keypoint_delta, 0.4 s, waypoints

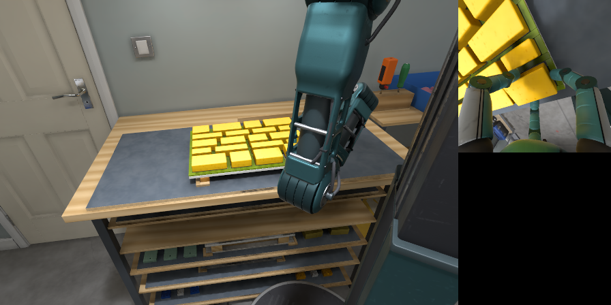R 207 447 671, -20 96 21, 55 29 -78, 60, tips 0 -37 152, 33 19 153, -35 20 152. Base. Camera 1404, -3 55 83, 100 5 0

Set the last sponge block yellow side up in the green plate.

R495502497519508491503496514t500506499i493496498m507496499
